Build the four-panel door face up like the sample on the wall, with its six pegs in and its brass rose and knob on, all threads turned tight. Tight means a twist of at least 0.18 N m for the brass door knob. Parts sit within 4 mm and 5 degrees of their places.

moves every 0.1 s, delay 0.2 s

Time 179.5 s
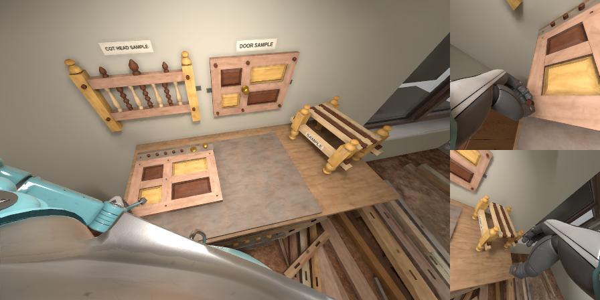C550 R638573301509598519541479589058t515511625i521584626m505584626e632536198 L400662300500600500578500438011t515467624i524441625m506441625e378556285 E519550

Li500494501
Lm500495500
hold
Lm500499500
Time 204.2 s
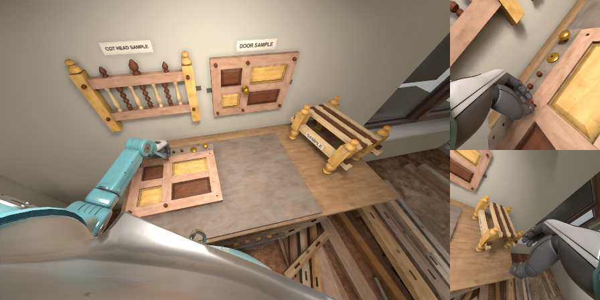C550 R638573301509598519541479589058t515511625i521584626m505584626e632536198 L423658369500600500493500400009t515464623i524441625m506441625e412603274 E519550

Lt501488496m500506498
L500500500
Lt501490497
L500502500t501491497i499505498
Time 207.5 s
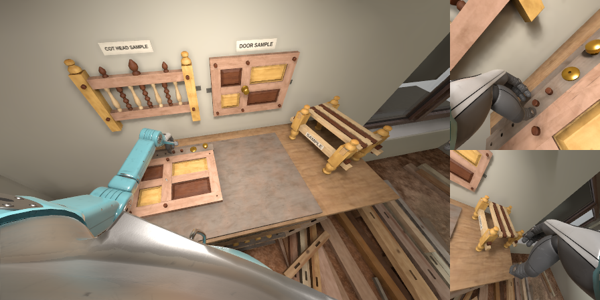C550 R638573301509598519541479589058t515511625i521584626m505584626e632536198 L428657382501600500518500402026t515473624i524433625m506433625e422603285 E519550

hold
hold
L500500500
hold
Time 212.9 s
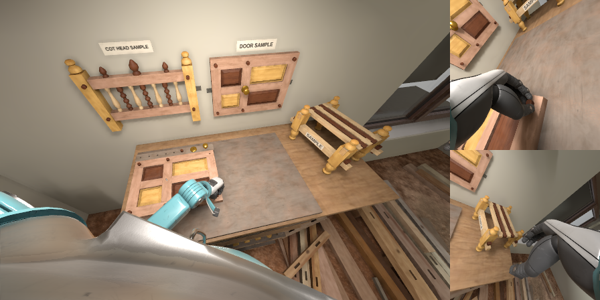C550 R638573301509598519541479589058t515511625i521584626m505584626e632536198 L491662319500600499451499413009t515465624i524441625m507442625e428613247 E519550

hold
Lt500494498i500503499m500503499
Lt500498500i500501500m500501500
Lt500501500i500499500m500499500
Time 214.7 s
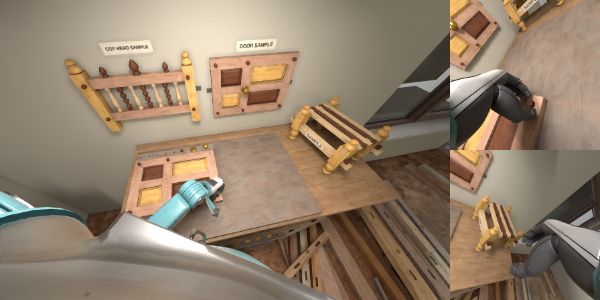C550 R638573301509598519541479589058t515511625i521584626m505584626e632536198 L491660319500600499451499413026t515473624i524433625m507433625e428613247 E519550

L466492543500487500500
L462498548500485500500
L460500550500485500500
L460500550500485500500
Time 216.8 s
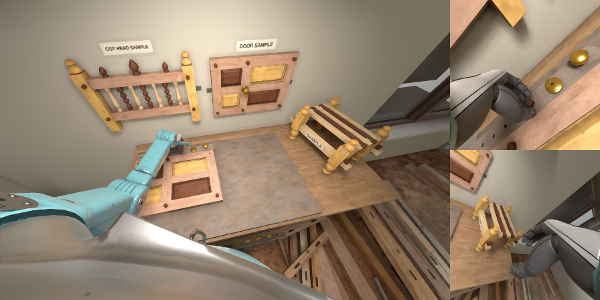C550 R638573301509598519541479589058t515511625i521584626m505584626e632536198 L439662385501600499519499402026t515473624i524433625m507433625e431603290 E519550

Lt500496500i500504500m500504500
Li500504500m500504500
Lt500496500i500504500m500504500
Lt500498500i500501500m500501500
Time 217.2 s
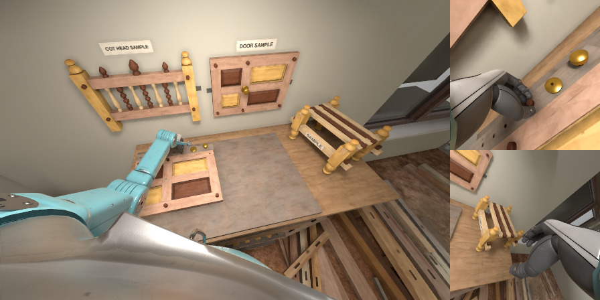C550 R638573301509598519541479589058t515511625i521584626m505584626e632536198 L439662385501600499519499402017t515469624i524438625m507437625e431603290 E519550

Lt501491498i499504499m499504499
Lt501485495i498507497m499506497
Lt501485495i498508497m499507497
L500495500t501488496
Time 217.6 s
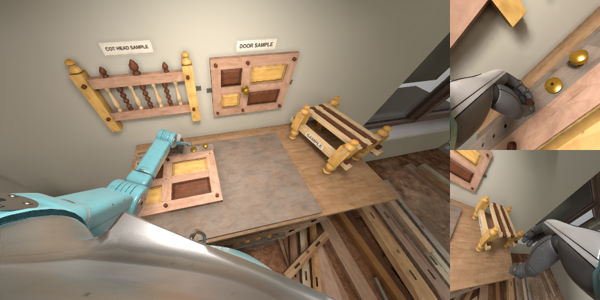C550 R638573301509598519541479589058t515511625i521584626m505584626e632536198 L439662385501600499519499402011t515466624i524440625m507440625e431603290 E519550

L500486500t501489497i499508498
L505476500500502500500t501490497
L513469499500506500500i499507498m500504499
L528473497501514501500t501492497i499505498m500503499
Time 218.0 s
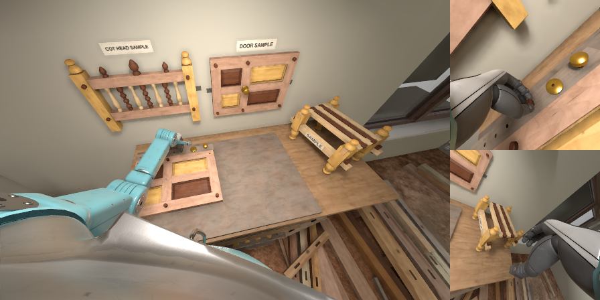C550 R638573301509598519541479589058t515511625i521584626m505584626e632536198 L439659385501600499519499402007t515464624i523441625m506442624e431603290 E519550

L546487495501523501500t500494498m501502500
L558497494500529500500t500495499i499504499m501501500
L561499495500530500500t500496499
L556503495500528500500
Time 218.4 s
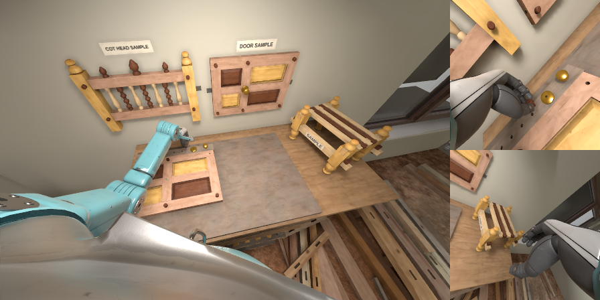C550 R638573301509598519541479589058t515511625i521584626m505584626e632536198 L451650384500600500499500400008t515464624i524441625m506443625e431603289 E519550

L549507496501525500500t500497499i499503499m500500499
L535513497501518500500t500498499i500502499
L517517498500509499500t500499499m500499500
L504515499t500498499
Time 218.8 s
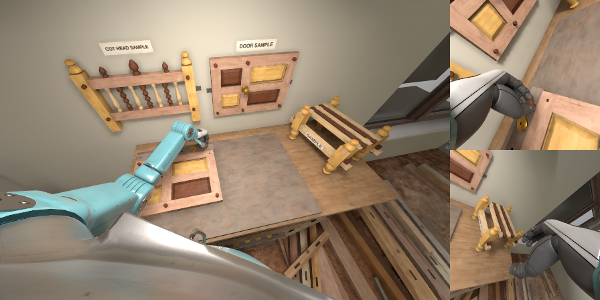C550 R638573301509598519541479589058t515511625i521584626m505584626e632536198 L474651381499600501459501409009t515465624i524441625m507442625e436602293 E519550

L499508500t500494499i499504499m500502500
Lt501490497i499505498m500504498
L500500500t501488497i498506498m500505498
Lt501490497
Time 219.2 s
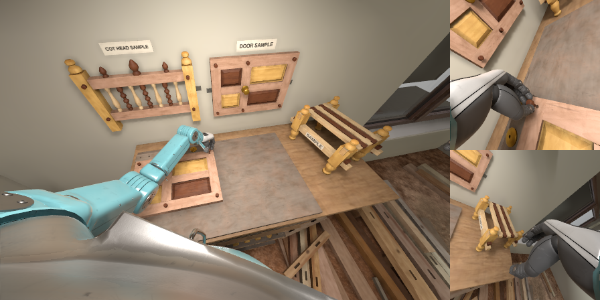C550 R638573301509598519541479589058t515511625i521584626m505584626e632536198 L479656381500600501452501412010t515466624i524441625m507441625e438601294 E519550

L500502500t501492498m499503499
L500505500499500500500t501493498i499505499
L501507501
L501507501t501494498
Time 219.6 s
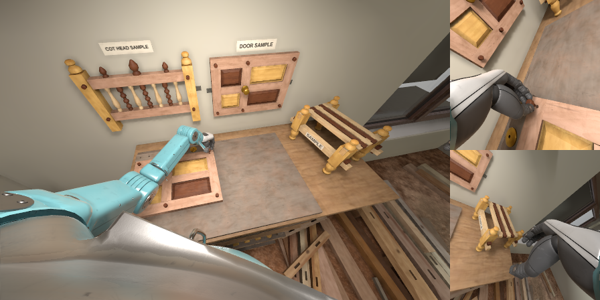C550 R638573301509598519541479589058t515511625i521584626m505584626e632536198 L479657381500600501452501412008t515464624i523441625m507442625e438601294 E519550

L500505500t501495499i500504499m501502500
L500502500t501496499i500503499m501501500
Lt501496499
Lt500497499i499502499
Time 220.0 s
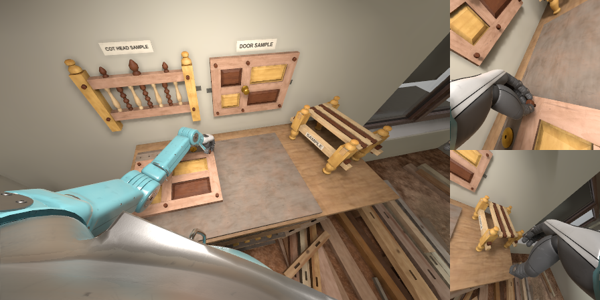C550 R638573301509598519541479589058t515511625i521584626m505584626e632536198 L479659381500600500452500412008t515465624i524441625m506442625e439601295 E519550

Lt500498499m500500499
L500501500t500499500i499501500m500499500
L500504500
L500507500t501495499i499503499m500502500
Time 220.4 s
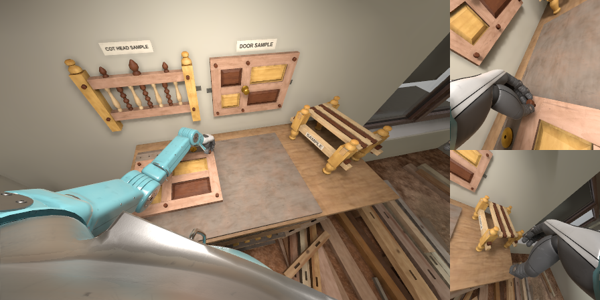C550 R638573301509598519541479589058t515511625i521584626m505584626e632536198 L479660381500600500452500412009t515466624i524441625m507442625e439601295 E519550

L500508500t501494498i499504498
L500506500t501495499i500504499
Lt501496499i500503499
hold
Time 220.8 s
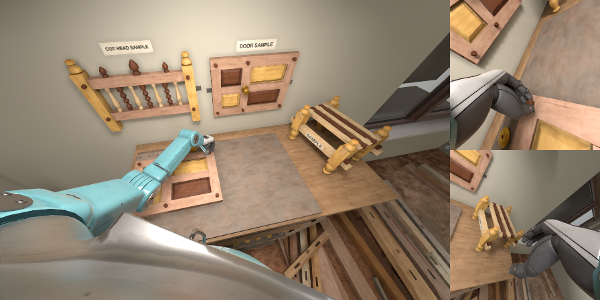C550 R638573301509598519541479589058t515511625i521584626m505584626e632536198 L479662381500600500452500412009t515466624i523441625m507441625e440601295 E519550

Lt501497499
Li499502500m499500500
Lt500499500i500501500m499500500
L500500500t500499500i500501500m501500500
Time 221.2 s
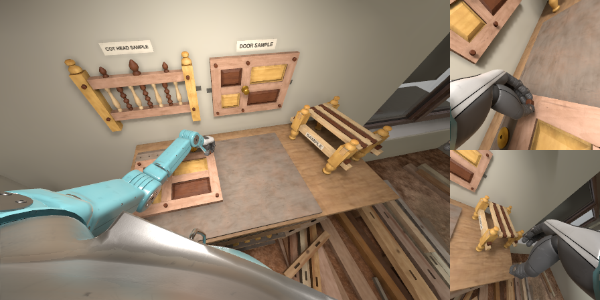C550 R638573301509598519541479589058t515511625i521584626m505584626e632536198 L479663381500600500452500412009t515466624i524442625m507442625e440601295 E519550

Lt500501500i500499500m501499500
Lt500501500i500498500m501498500
Lt500502500i500497500m500497500
Lt500503500i500497500m500497500
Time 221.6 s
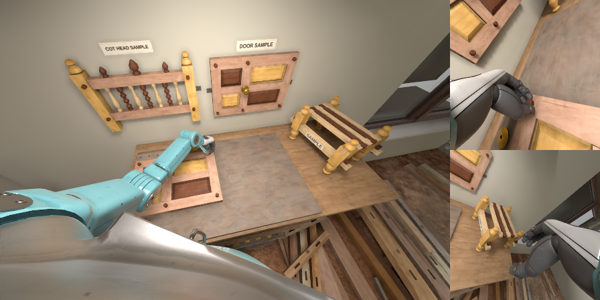C550 R638573301509598519541479589058t515511625i521584626m505584626e632536198 L479662381500600500452500412011t515467625i524441626m507441625e440601295 E519550

Lt500508500i500493500m500493500
Lt500509500
Lt501508500
Lt501503500m499498500
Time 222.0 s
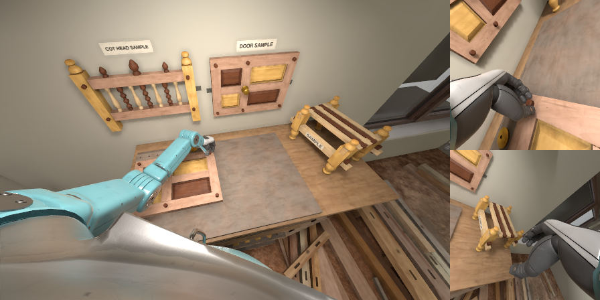C550 R638573301509598519541479589058t515511625i521584626m505584626e632536198 L479662381500600500452500412018t515470624i524437626m507437625e440601295 E519550

Lt500499500
Lt500497500
L500499500
hold
L499495500
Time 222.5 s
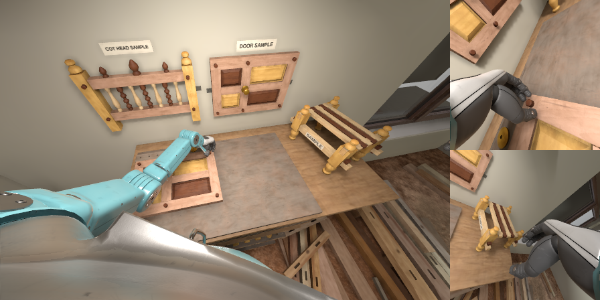C550 R638573301509598519541479589058t515511625i521584626m505584626e632536198 L479663381500600500452500412028t515475624i524433626m506433625e440601295 E519550

L499489500
L500485500
L501484500
L500487500
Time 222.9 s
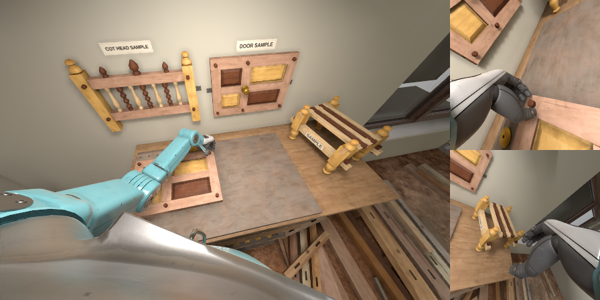C550 R638573301509598519541479589058t515511625i521584626m505584626e632536198 L479660381500600500452500412026t515474624i524433626m506433625e439601295 E519550

hold
hold
hold
Lt500501500i500498500m500501500
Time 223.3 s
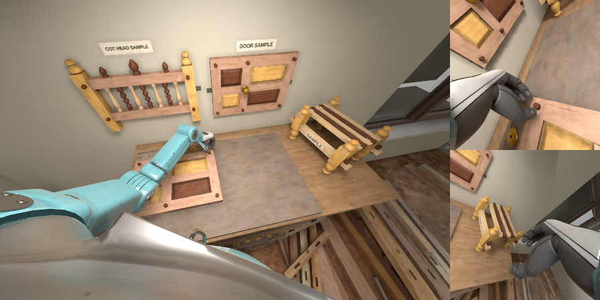C550 R638573301509598519541479589058t515511625i521584626m505584626e632536198 L479655381500600500452500412026t515474624i524433626m506433625e438601295 E519550

Lt499509502i498489502m500509494
Lt500522502i496476502m499519478
Lt500531500i493471500m499520462
Lt501529497i494474496m500512460
Lt500519496i495484496m501505472
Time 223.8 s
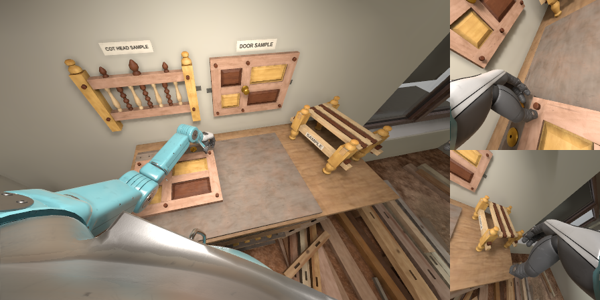C550 R638573301509598519541479589058t515511625i521584626m505584626e632536198 L479655381500600500452500412036t515482626i523421628m506443618e438601295 E519550

Lm501502490
Lt500504499m501501494
hold
Lm500500497
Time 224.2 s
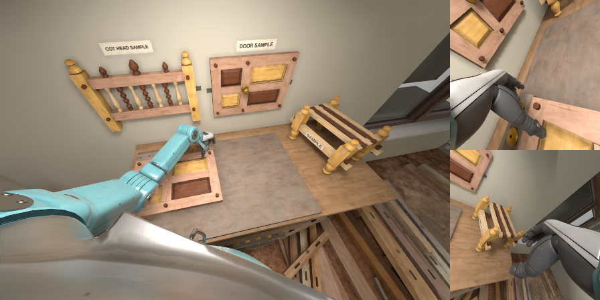C550 R638573301509598519541479589058t515511625i521584626m505584626e632536198 L479655381500600500452500412069t515510623i516397625m506456577e438601295 E519550

hold
Lt500499501i500502501
L495497502t500493501i500507501
L487495505t500489501i500512501
L472495510t500487501i500512499
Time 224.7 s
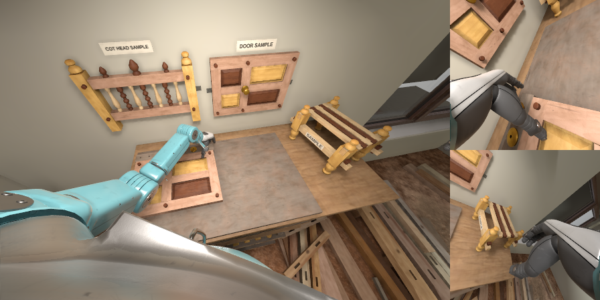C550 R638573301509598519541479589058t515511625i521584626m505584626e632536198 L479655381500600500452500412071t515512623i516396624m506456574e438601295 E519550

L459498513500499500500t500489500i500512492
L453502515t500494499i500513485
L455507515t500498497i500510484
L470512511t500495494i499503493
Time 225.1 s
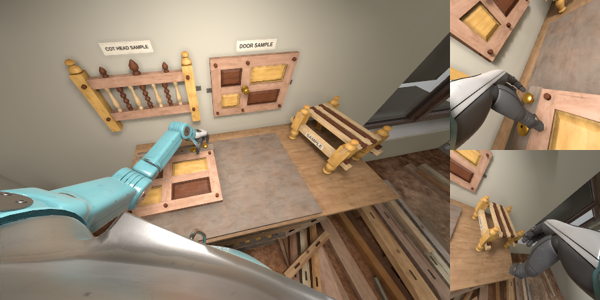C550 R638573301509598519541479589058t515511625i521584626m505584626e632536198 L465654385500600500453500412047t515497625i516414621m506456574e430598297 E519550

L488517504t500490486i500501496
L498513501t501489490i500501500
L500506500t500492500i501507496m500500498
Lt499504503i500500499m500501500
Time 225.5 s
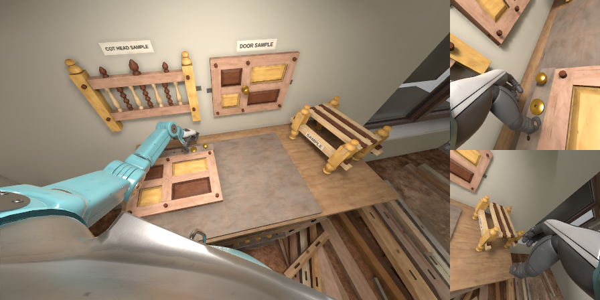C550 R638573301509598519541479589058t515511625i521584626m505584626e632536198 L455658389500600500453500412038t516491619i515420610m506456574e429595300 E519550

Lt500500494m500500501
Lt500500497i500501500m500500501
Lt500500494i500499500
Lt499500500i500501500
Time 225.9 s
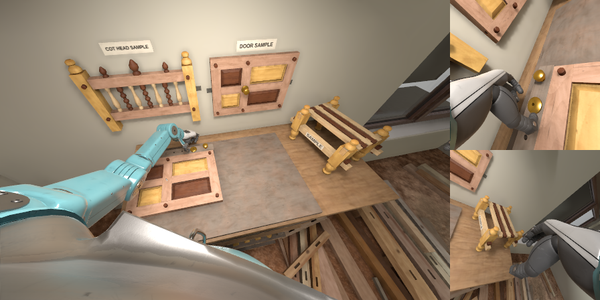C550 R638573301509598519541479589058t515511625i521584626m505584626e632536198 L455660389500600500453500412032t516487616i516423608m506457574e430595300 E519550

L500506500t500499496i500498500
L501513499499501500500t500499496
L501516500t500499496
L501514500
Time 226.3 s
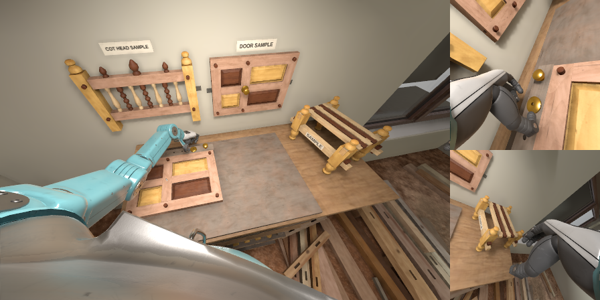C550 R638573301509598519541479589058t515511625i521584626m505584626e632536198 L455662389500600500453500412031t516485610i516423608m506456574e430595301 E519550

L500509500
hold
hold
hold
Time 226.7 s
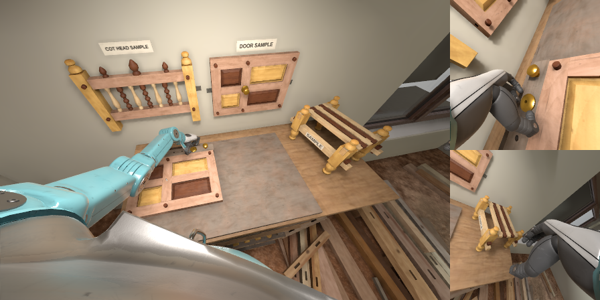C550 R638573301509598519541479589058t515511625i521584626m505584626e632536198 L455667389500600499452499412031t516485607i516422607m506456574e433594303 E519550

Lt501496499i501504500
Lt501495499i501505500
Li500505500
Lt500496500i500505500
Lt500497500i500505500
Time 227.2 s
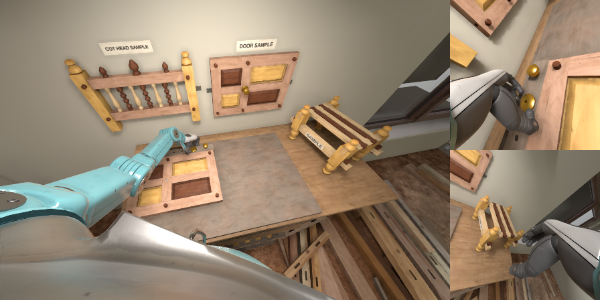C550 R638573301509598519541479589058t515511625i521584626m505584626e632536198 L455667389500600499452499412025t516481606i517426608m506456574e433594303 E519550

Li500505500
Lt501498500i501505500
Lt500502500i500501500
Lt500497499i501505498m500500498
Lt500491497i501509496m500500497
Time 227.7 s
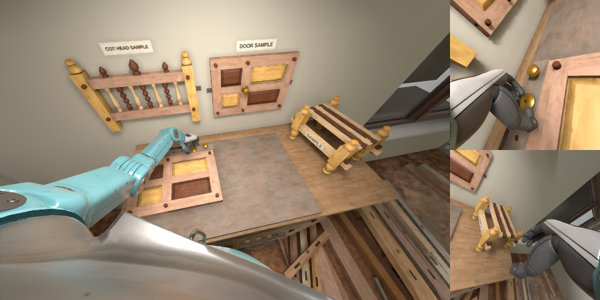C550 R638573301509598519541479589058t515511625i521584626m505584626e632536198 L455666389500600499452499412020t517479607i517431608m506456574e433594303 E519550

L500499500t501488497i502512495m500500497
L500497500m500500497
L500494500t501486495i503515494m500500497
L500490500m500500497
L500487500m500500497
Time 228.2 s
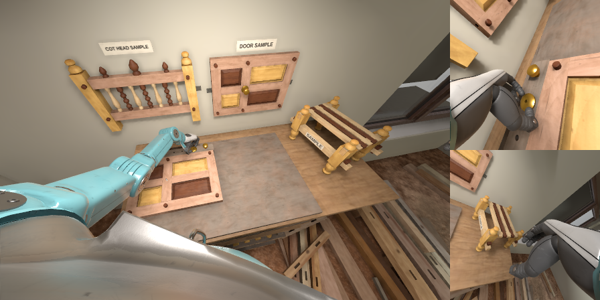C550 R638573301509598519541479589058t515511625i521584626m505584626e632536198 L455666389500600499452499412020t517478607i517431608m506456571e433594302 E519550

L500484500
L499481497m500500497
L496477492
L490478483m500500497
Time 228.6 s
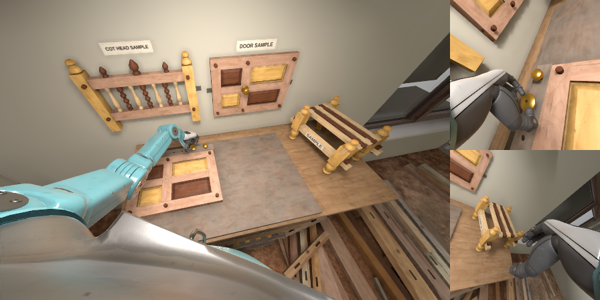C550 R638573301509598519541479589058t515511625i521584626m505584626e632536198 L455661389500600500452499412020t517478608i518431609m506456567e430595301 E519550

L483487469
L478496458
L477500454m500499498
L477500454
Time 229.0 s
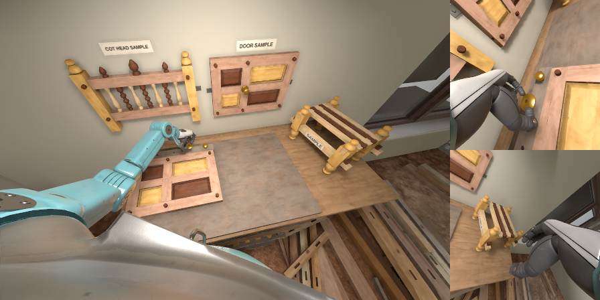C550 R638573301509598519541479589058t515511625i521584626m505584626e632536198 L451653381499600500452499412020t517478608i518431609m506456564e421598292 E519550

L477500454
L477500455
L477501456
L478502458
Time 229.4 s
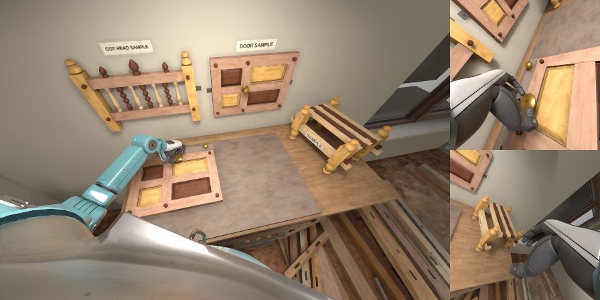C550 R638573301509598519541479589058t515511625i521584626m505584626e632536198 L441653362499600500452500412020t517478608i518431609m506455562e406601273 E519550

L481504464
L486506473
L491509483
L495510491
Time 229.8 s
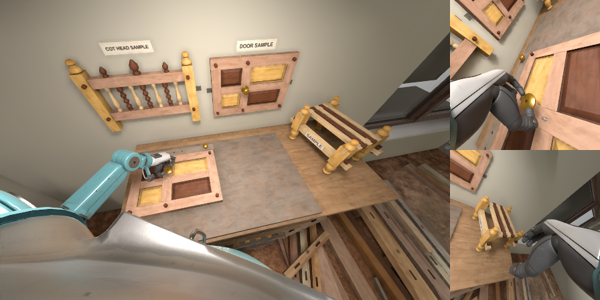C550 R638573301509598519541479589058t515511625i521584626m505584626e632536198 L431654343500600500452500412020t517478608i518431609m506455562e396597254 E519550

hold
L500502499
hold
hold
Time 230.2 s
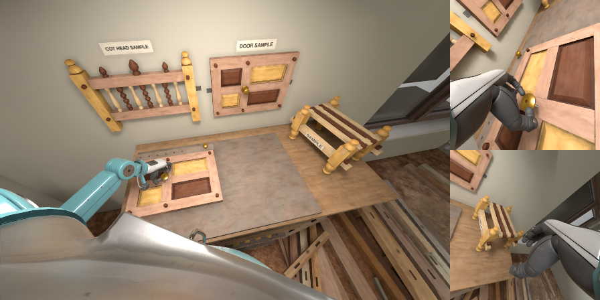C550 R638573301509598519541479589058t515511625i521584626m505584626e632536198 L429657339500600500452499412020t517478608i518431609m506455562e395597252 E519550

L500506501
L500512501500499500500
L500512501
L500510501501500500500
L500508500
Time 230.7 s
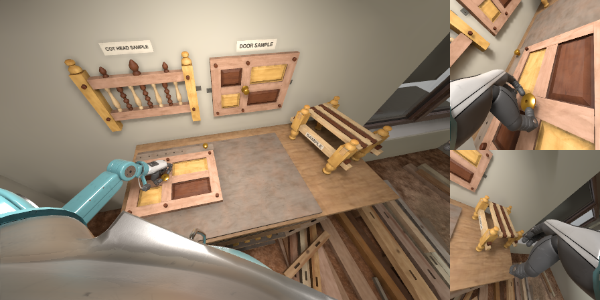C550 R638573301509598519541479589058t515511625i521584626m505584626e632536198 L429659339500600499453499412020t517478608i518431609m506455562e396597252 E519550

L500507500
hold
L500501500
hold
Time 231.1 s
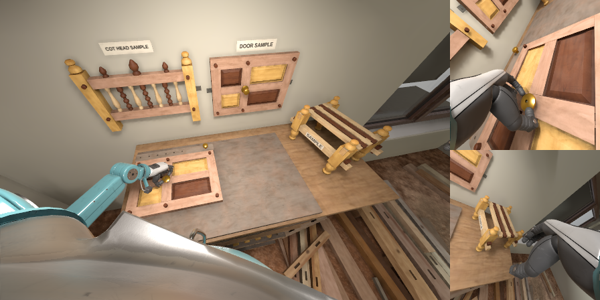C550 R638573301509598519541479589058t515511625i521584626m505584626e632536198 L429663339500600500453500412020t517478608i518431609m506455562e397598252 E519550

hold
L500505500
L500510500
L500508500
hold
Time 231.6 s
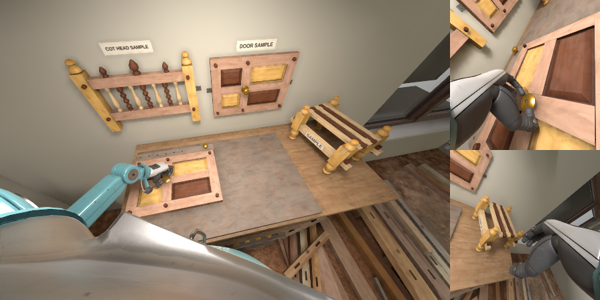C550 R638573301509598519541479589058t515511625i521584626m505584626e632536198 L429664339500600500453500412020t517478608i518431609m506455562e398599252 E519550

hold
Lt501489496i501511495
Lt500496499i500504499
Lt500501500i500499500
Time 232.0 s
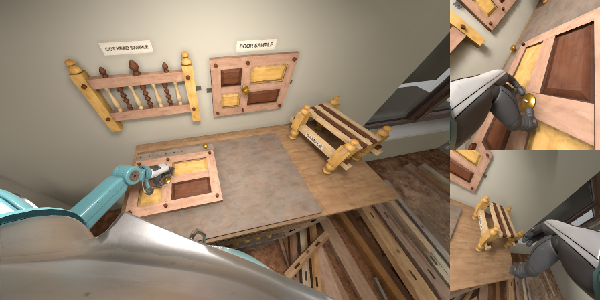C550 R638573301509598519541479589058t515511625i521584626m505584626e632536198 L429666339500600500453500412020t517478607i518431609m506455562e398599252 E519550

Lt500502500
Lt500503500i501498500
L500499500t499504500i499494500m500501503
Lt499507501i499491499m500501507
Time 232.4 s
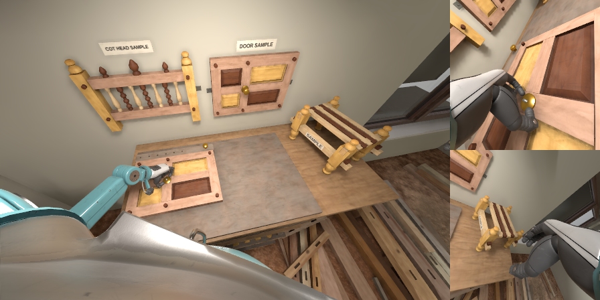C550 R638573301509598519541479589058t515511625i521584626m505584626e632536198 L429666339500600500453500412021t517479607i518431609m506455562e398599252 E519550

Lt499504500i498492499m500502507
Li499496499m500501507
Lm500500505
Lm500499504
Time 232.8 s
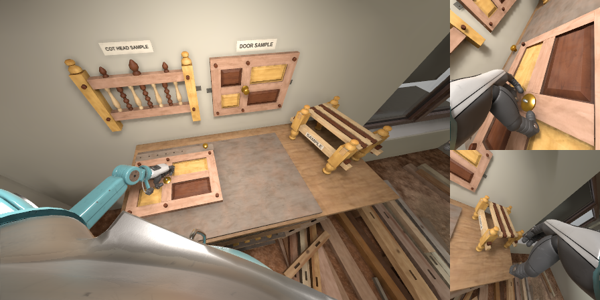C550 R638573301509598519541479589058t515511625i521584626m505584626e632536198 L429666339500600500453500412031t516485608i516422608m506457569e398599252 E519550

hold
L500498500
L500490500m500500501
L500481500
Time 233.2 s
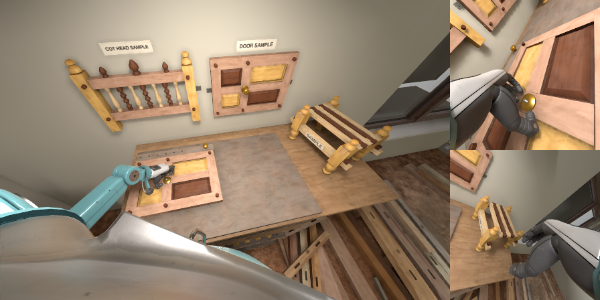C550 R638573301509598519541479589058t515511625i521584626m505584626e632536198 L429666339500600500453500412031t516485607i516422608m506456574e398599252 E519550

L500477500
L500479500
L500487500
hold
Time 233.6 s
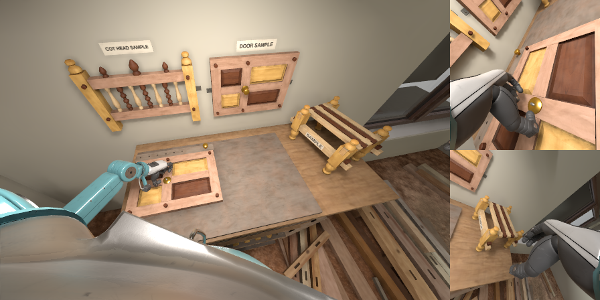C550 R638573301509598519541479589058t515511625i521584626m505584626e632536198 L429658339500600500453500412031t516485607i516422608m506457574e396597252 E519550

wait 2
Lt500500501i500499502m500500501
Lt502504508i500493510m499499512
Lt502513514i502483516m499490531
Lt498522514i504476513m499461546
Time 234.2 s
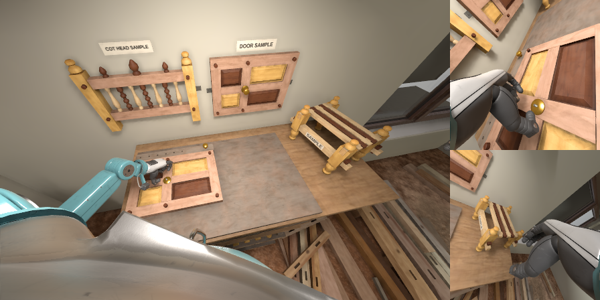C550 R638573301509598519541479589058t515511625i521584626m505584626e632536198 L429656339500600500453500412032t516485608i516421609m506457575e395596252 E519550

Lt497521508i506482506m501441538
Lt499514503i505494502m501455520
Lt501507500i504499501m501473503
Lt501503499i503499500m501488499
